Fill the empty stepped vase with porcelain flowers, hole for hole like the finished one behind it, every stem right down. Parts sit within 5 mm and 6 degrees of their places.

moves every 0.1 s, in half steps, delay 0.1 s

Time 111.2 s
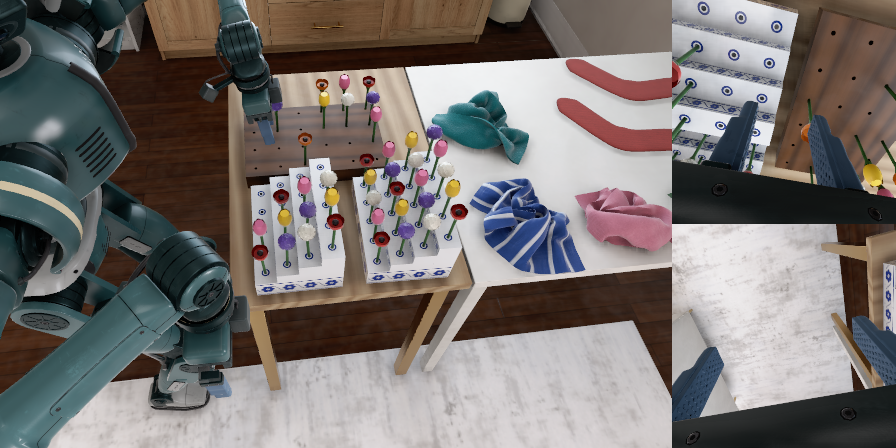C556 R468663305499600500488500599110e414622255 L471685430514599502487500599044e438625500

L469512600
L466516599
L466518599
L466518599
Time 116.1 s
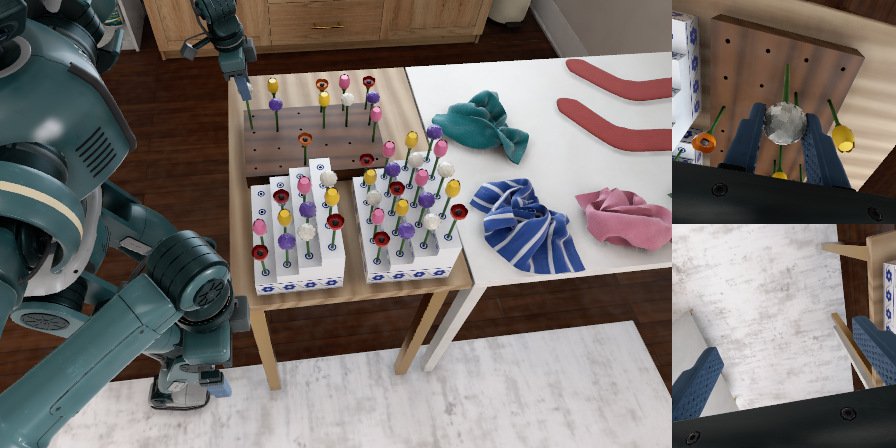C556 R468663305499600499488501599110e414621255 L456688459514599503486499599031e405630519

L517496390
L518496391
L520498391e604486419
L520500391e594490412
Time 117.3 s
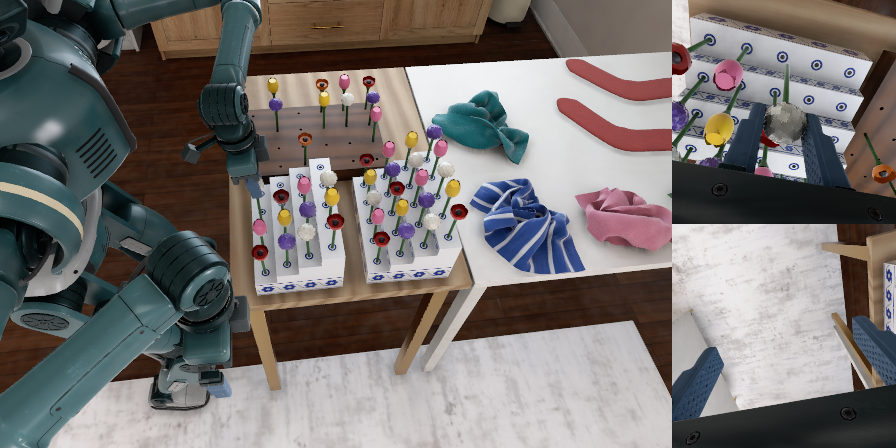C556 R468663305499600499488501599110e414622255 L468691395514599502487499599031e458627468

L500518500
L500506500
hold
hold
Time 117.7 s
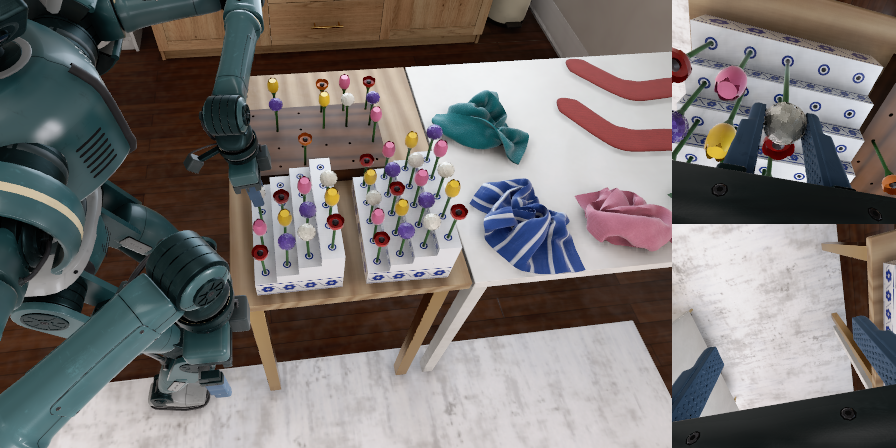C556 R468663305499600499488501599110e414622255 L469695394514599502487500599031e459629467

L500502500
L498506501
L497510499
L499510498
L500510500
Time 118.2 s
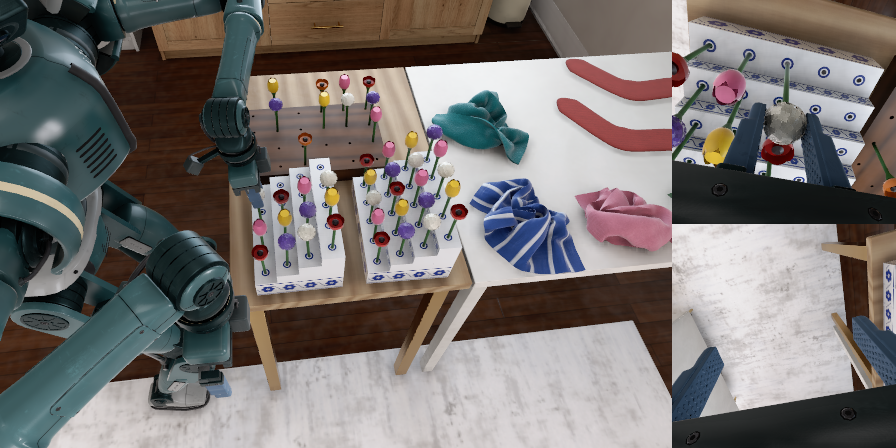C556 R468663305499600499488501599110e414622255 L468696394514599502487500599031e459630467

L500512500
L500512500
L500512500
L501510502
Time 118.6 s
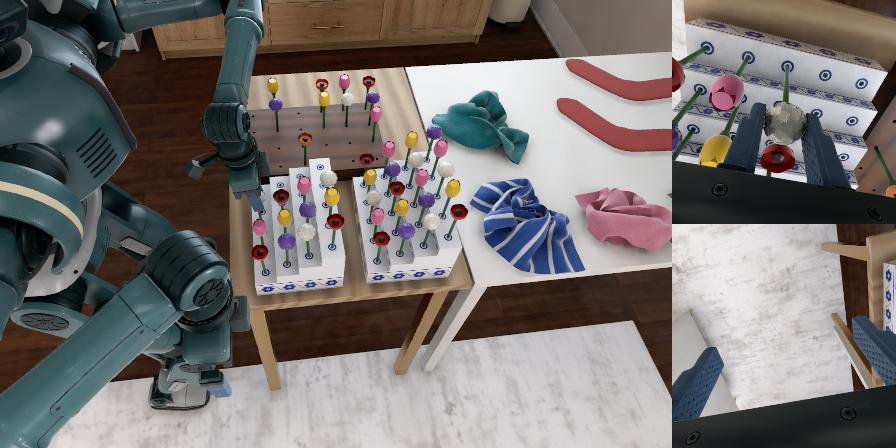C556 R468663305499600499488501599110e414622255 L468699394514599502487500599031e459631467

L502510499
L502512499
L500512500
L500510500
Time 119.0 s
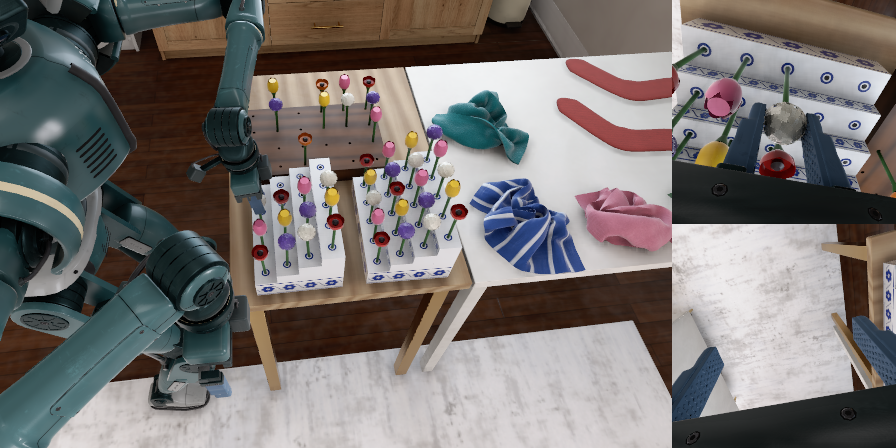C556 R468663305499600499488501599110e414622255 L468701394514599502487500599031e459633467

L501510502
L501512502
L500512500
L502512499
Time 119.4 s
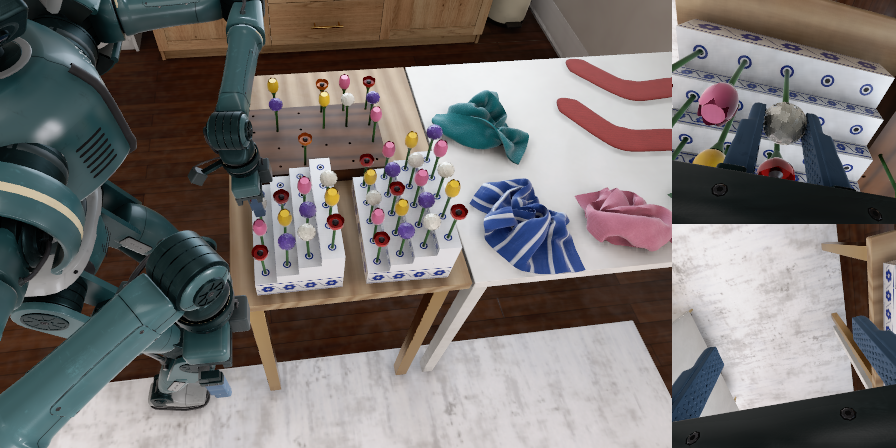C556 R468663305499600499488501599110e414622255 L468704394514599502487500599031e459634467

L502510499
L500510500
L500512500500500500510
L500508500500500500507
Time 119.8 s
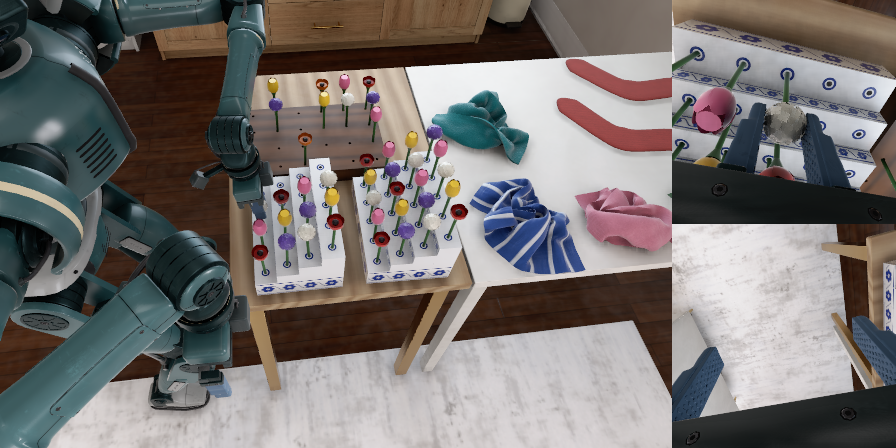C556 R468663305499600499488501599110e414622255 L469706394514599502487500599031e459635466

hold
hold
hold
hold
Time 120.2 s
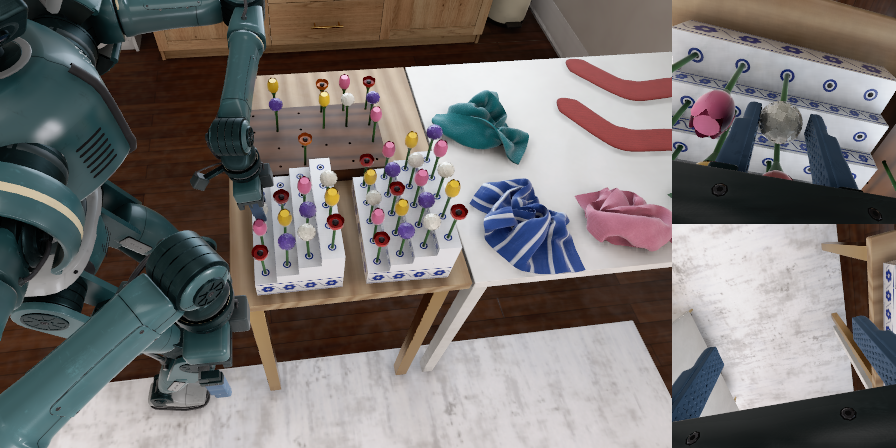C556 R468663305499600499488501599110e414622255 L469707394514599502487500599038e459636466

hold
L500468500
L501438502500500500503
L507424510
L516426523
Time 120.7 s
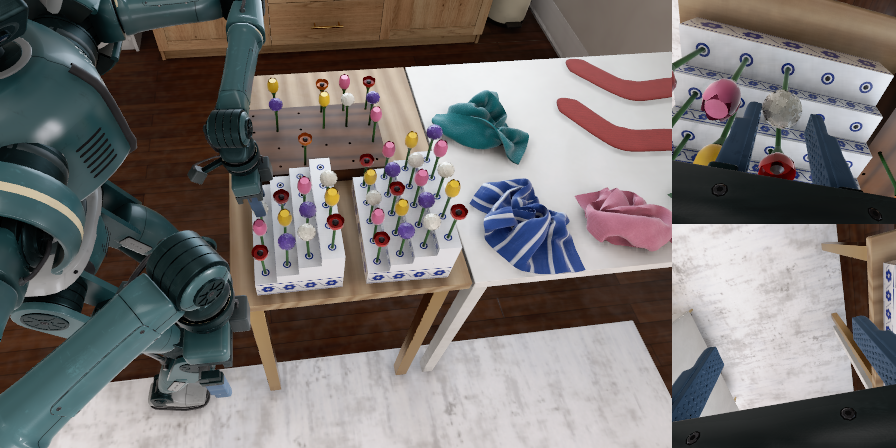C556 R468663305499600499488501599110e414622255 L469700394514599502487500599039e459632467

L534440548
L550462571
L561480586
L565490590
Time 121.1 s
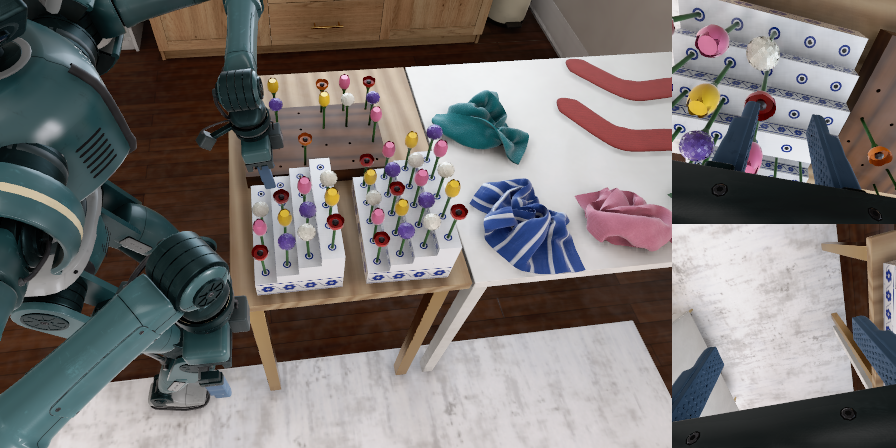C556 R468663305499600499488500599110e414622255 L476687404514599502487500599041e455626476

L564498588e469498552
L564502588
L566504587
L565508586
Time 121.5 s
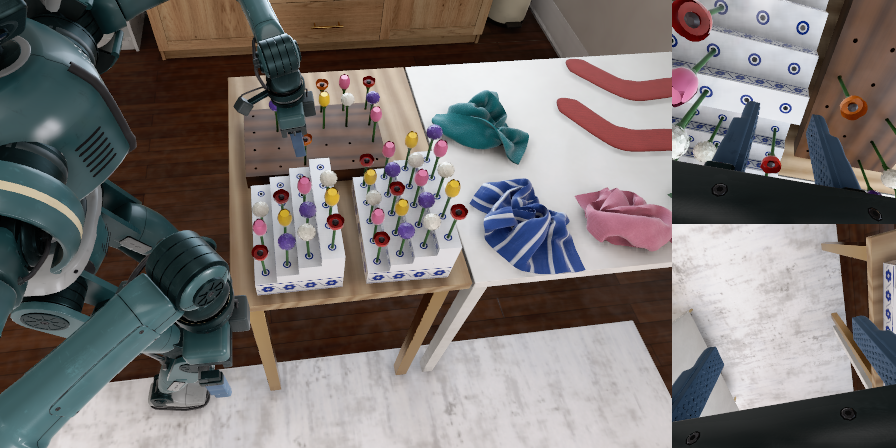C556 R468663305499600499488500599110e414621255 L490686423513599502487500599041e448626489

L567508585
L569508584
L571508580499500498500
L575510578
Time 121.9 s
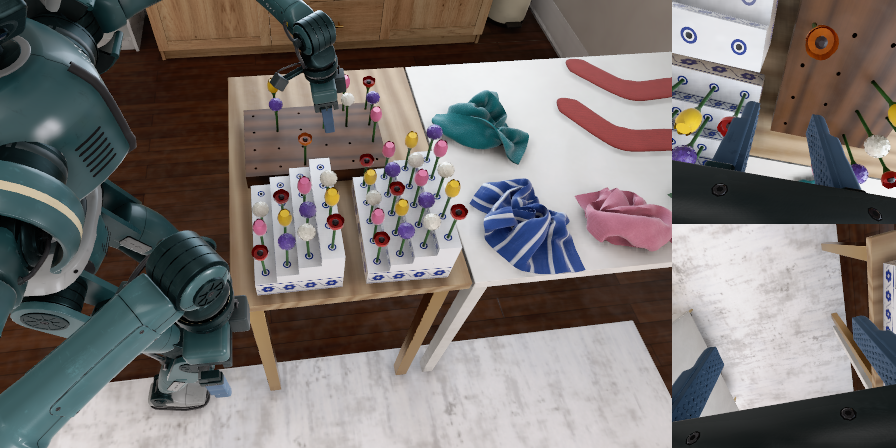C556 R468663305499600499488500599110e414621255 L504688442513599502487500599041e444628494

L579512574
L580516567
L574520556
L566524544
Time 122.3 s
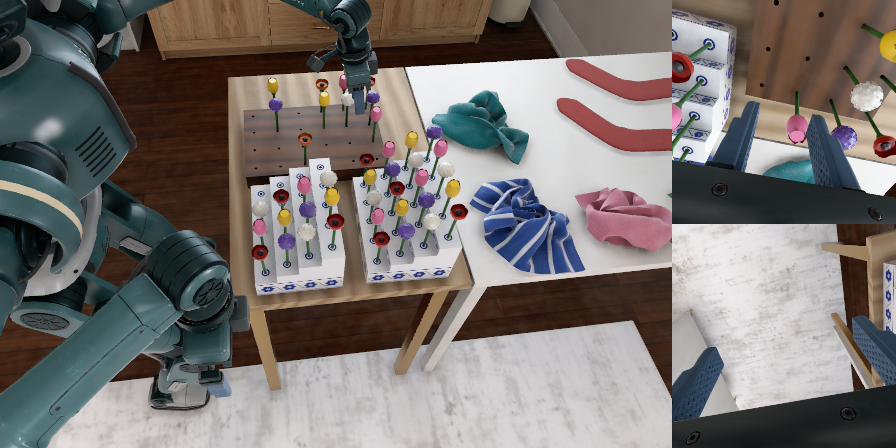C556 R468663305499600499488501599110e414621255 L521690458513599501487501599041e446631491

L543526527
L522524511
L511514503
L504504500
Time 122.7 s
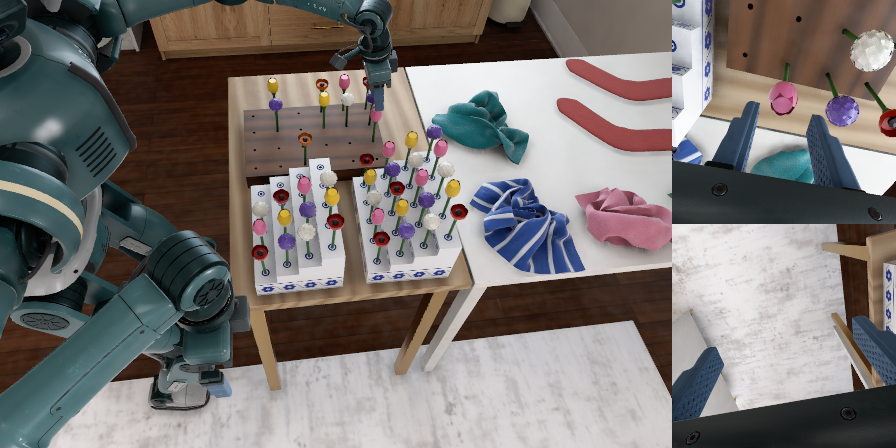C556 R468663305499600499488501599110e414621255 L531696465513599501487501599041e451635485

hold
hold
L500526500
L501548497
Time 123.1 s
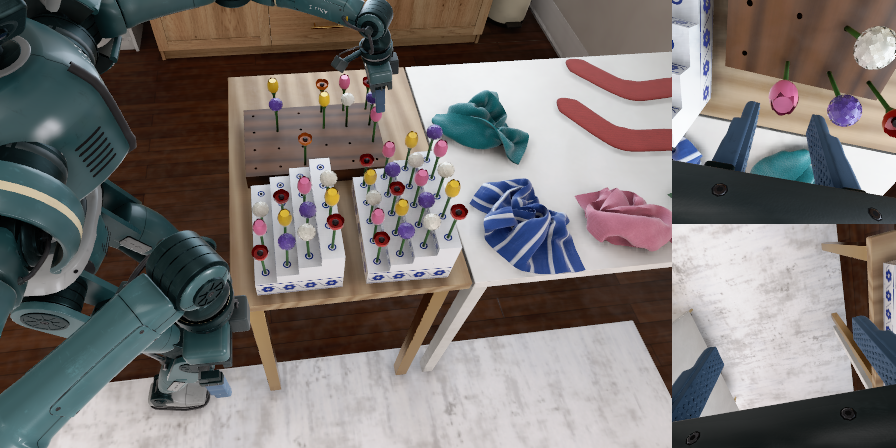C556 R468663305499600499488501599110e414621255 L531696465514599502487500599041e451635484

L499556498
L500542500
L500524500
hold
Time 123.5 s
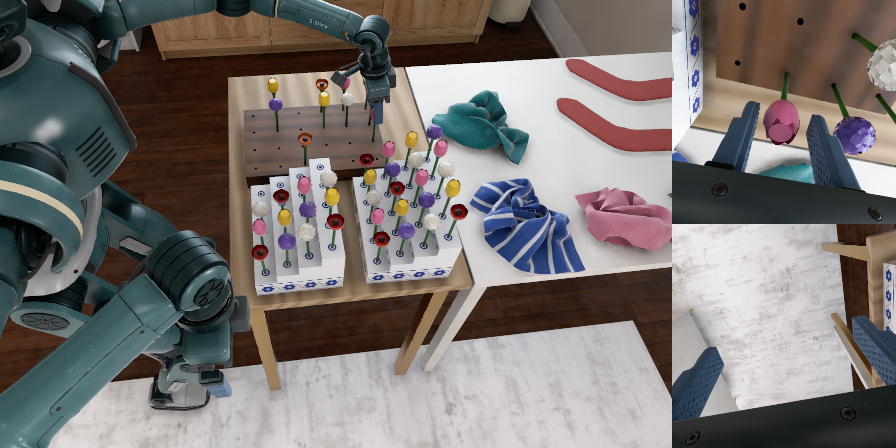C556 R468663305499600499488501599110e414621255 L531706465514599502487500599041e452640483

L499502498
L499500498500498500479
L500500500
L500500500500500500500
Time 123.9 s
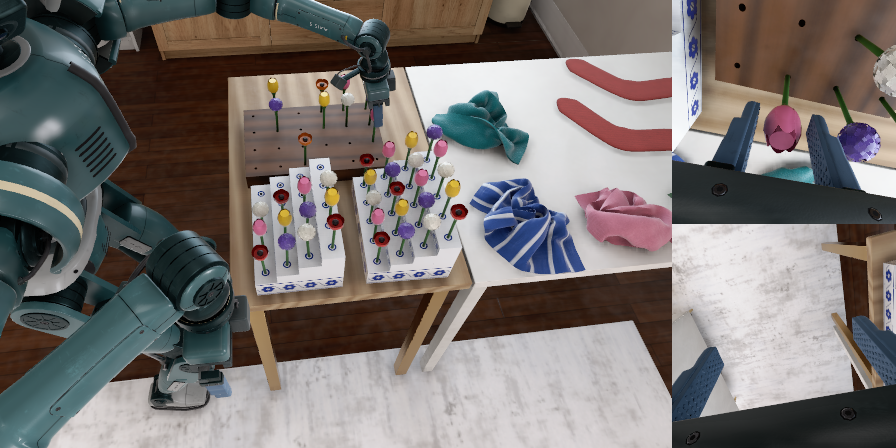C556 R468663305499600499488501599110e414621255 L531707465514599502486500599037e452641483

L500500500
hold
hold
L500484500500500500490
L500468500
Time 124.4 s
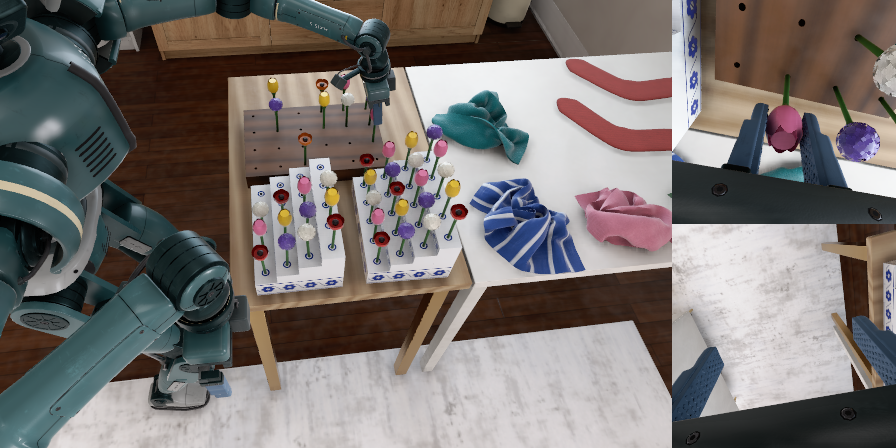C556 R468663305499600499488501599110e414621255 L531707465514599502486500599028e452641483

L500460500
L500462500
L500462500
L499458498
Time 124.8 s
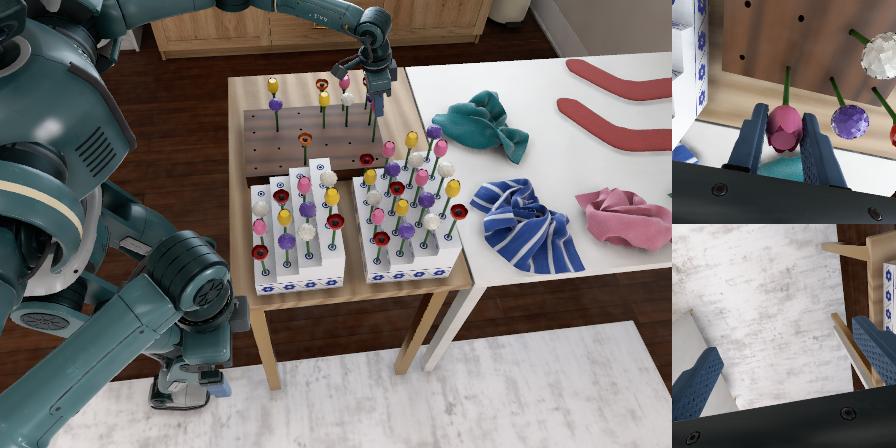C556 R468663305499600499488500599110e414621255 L531700465514599502486500599027e451637484

L493452490
L484448477
L467446454
L451448433e490462514
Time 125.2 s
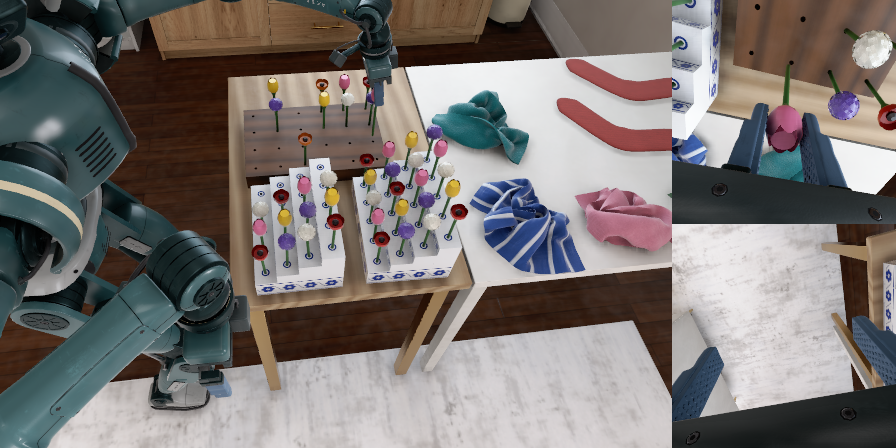C556 R468663305499600499488501599110e414621255 L529690463514599502486500599027e450632486

L443452421
L442456415
L445462411
L448466410
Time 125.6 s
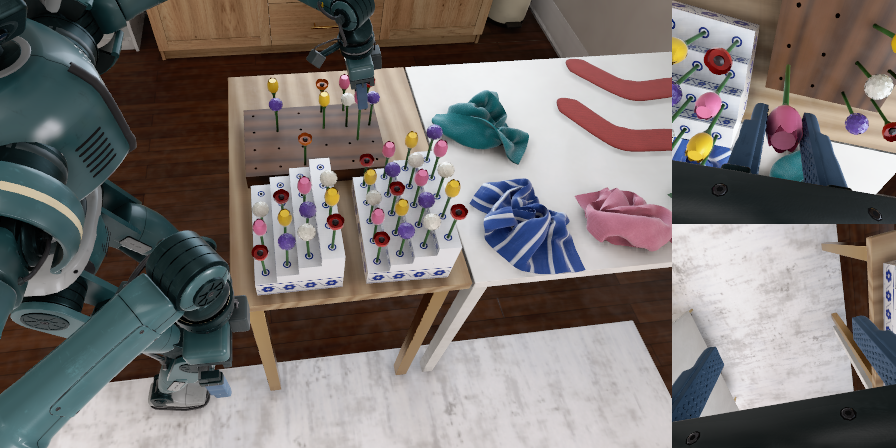C556 R468663305499600499488501599110e414621255 L518679446514599502486500599027e448625488

L451470406
L453474405
L457478409
L461484417
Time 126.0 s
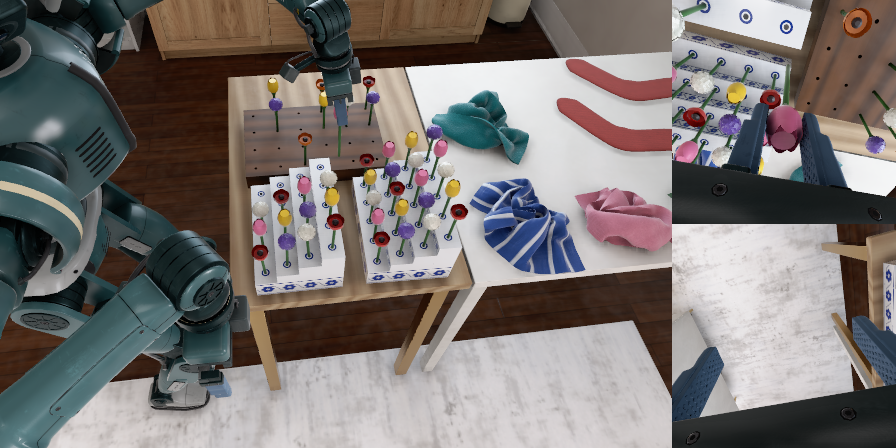C556 R468663305499600499488501599110e414621255 L507672426514599502486500599027e451621483

L471496436
L482508457
L491520478
L497524495
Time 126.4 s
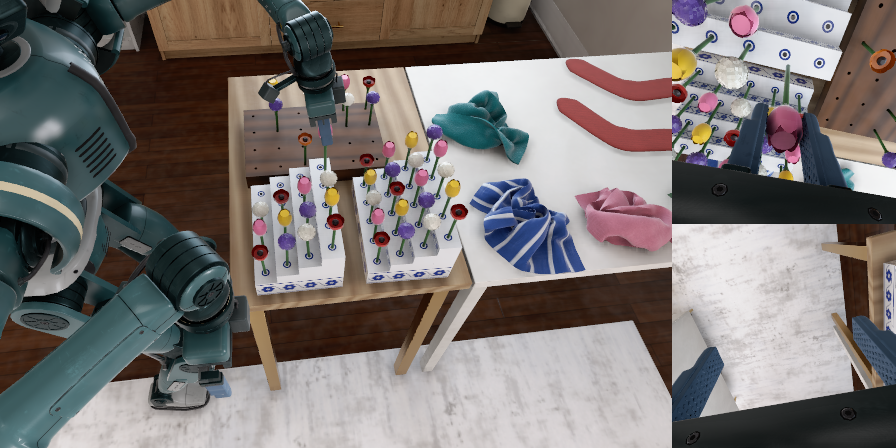C556 R468663305499600499488501599110e414621255 L501671412514599502486500599027e454619476

L500518500
hold
hold
hold
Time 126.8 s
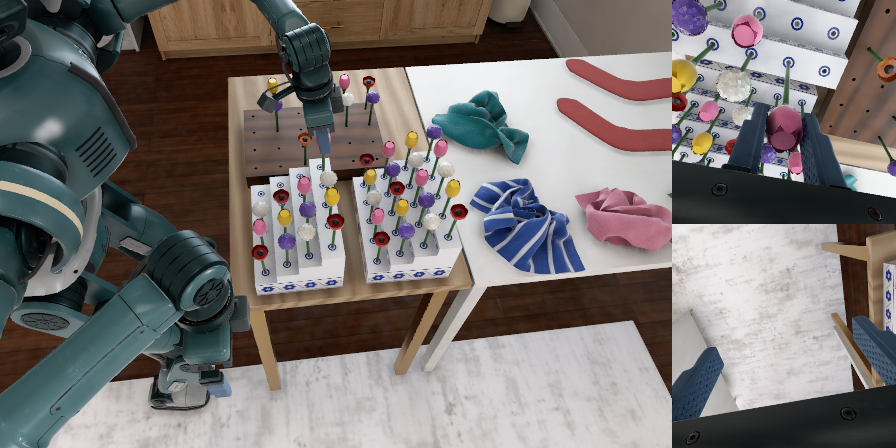C556 R468663305499600499488501599110e414621255 L501675411514599502486500599027e455621475

L500502500
L498506501
L498508501
L500510500
L500512500
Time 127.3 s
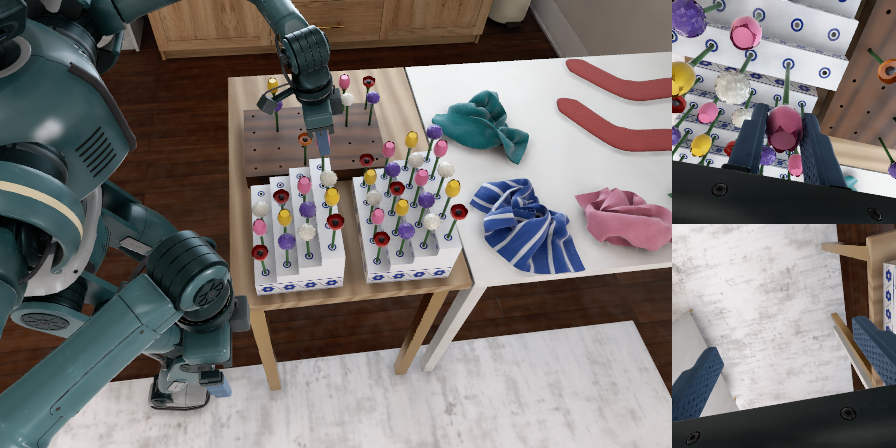C556 R468663305499600499488501599110e414621255 L500676411514599502486500599027e455621475

L500512500
L500512500
L500512500
L500512500
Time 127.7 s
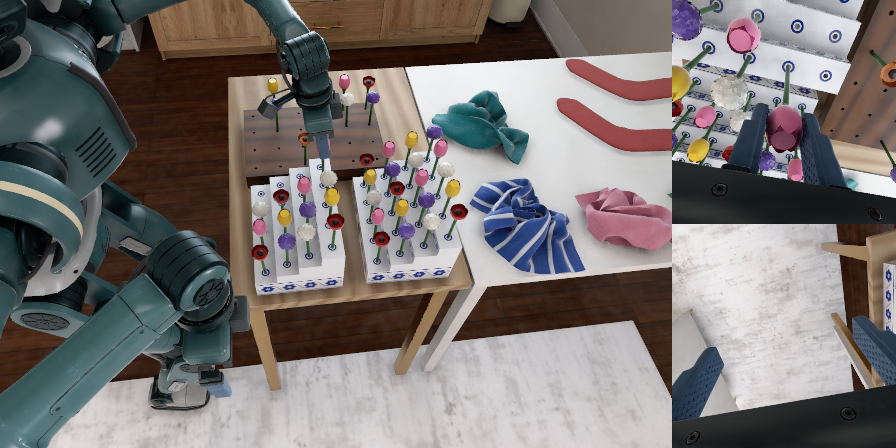C556 R468663305499600499488500599110e414621255 L500679411514599502486500599027e455623475

L501510502
L501510502
L500510500
L500512500
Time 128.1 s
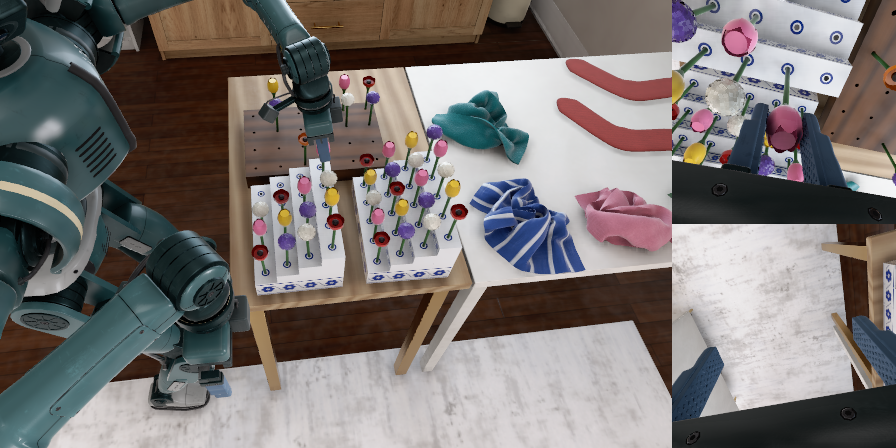C556 R468663305499600499488501599110e414621255 L500681412514599502486500599027e455624476

L500512500
L502512499
L503510501
L501510502
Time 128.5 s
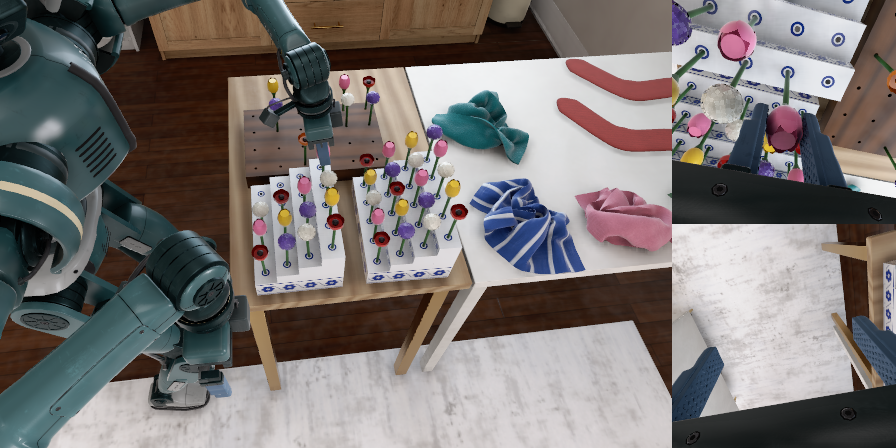C556 R468663305499600499488501599110e414621255 L501684411514599502486500599027e455625476

L501512502
L500512500
L502510499500500500510
L502506499500500500507
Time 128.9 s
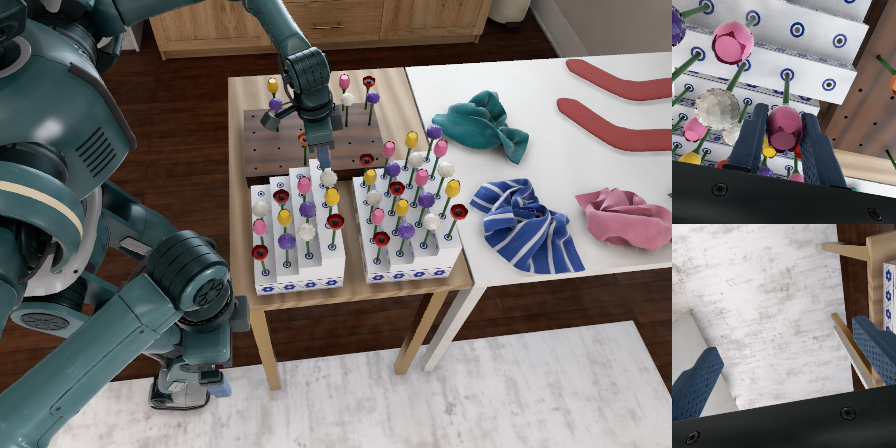C556 R468663305499600499488501599110e414621255 L501686412514599502486500599027e455626476

hold
hold
hold
hold
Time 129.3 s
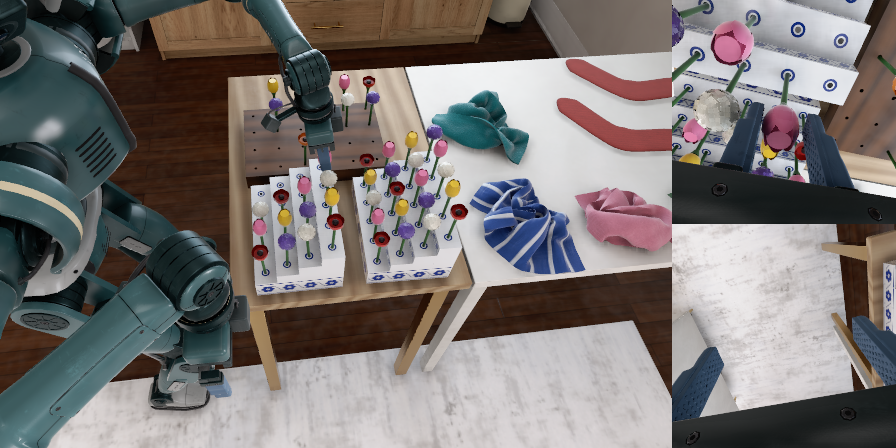C556 R468663305499600499488501599110e414621255 L501687412514599501486501599034e455627476

hold
L498470501
L500440504500500500510
L505430513
L509442529
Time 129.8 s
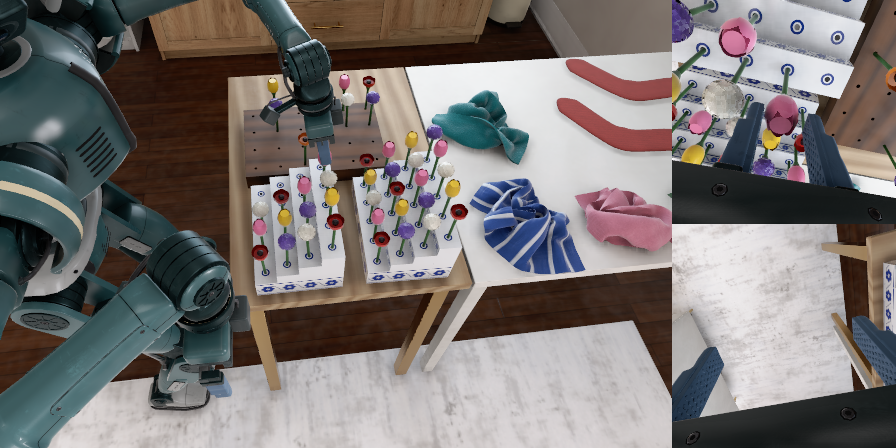C556 R468663305499600499488500599110e414621255 L501680412514599501486501599035e455624476

L519468562e481484533
L528496589e473496548
L530516601
L527526603
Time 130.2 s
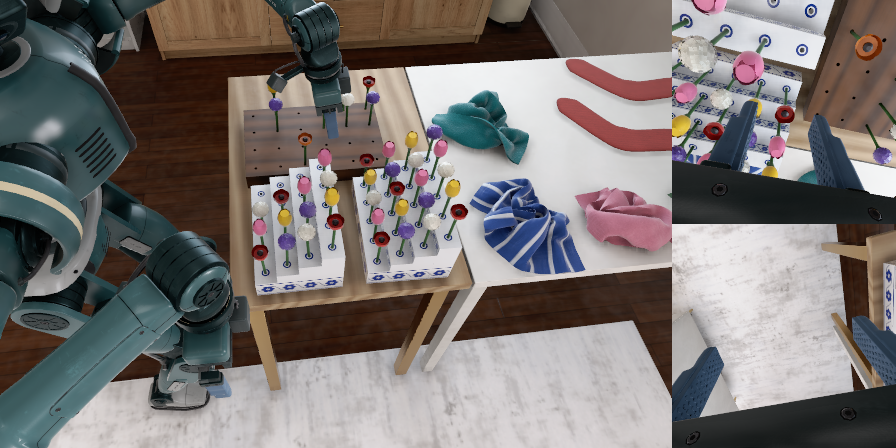C556 R468663305499600499488500599110e414622255 L505673424514599501486501599044e451620483

L523532601
L521534600
L519538601
L517540602502500499500
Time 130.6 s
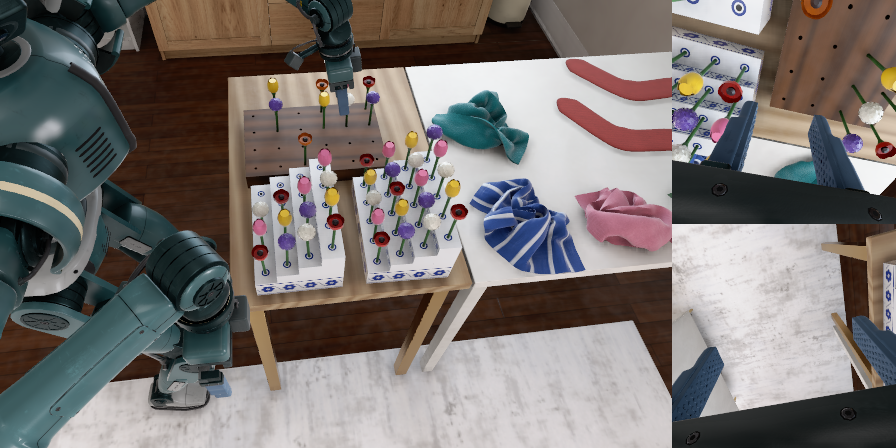C556 R468663305499600499488500599110e414622255 L510679446514599501486501599044e444625493

L513544599
L511544596
L510542585
L507536566
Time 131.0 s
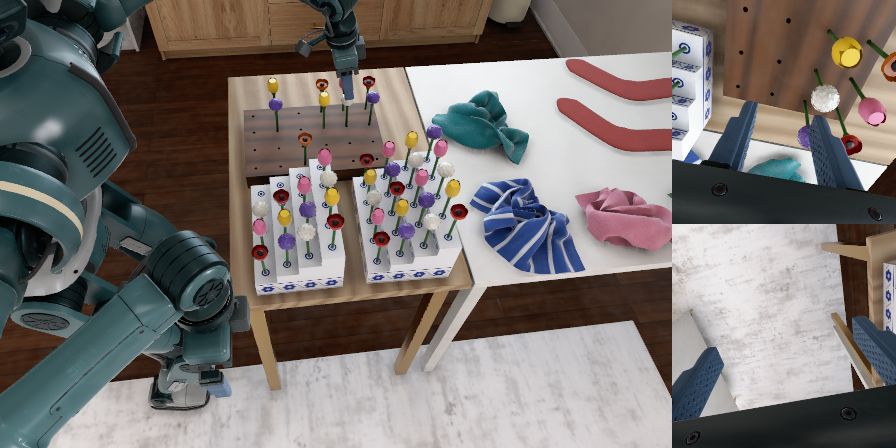C556 R468663305499600499488500599110e414622255 L513689468514599502486500599044e438630500

L505530540
L502526517
L502514504
L500504500
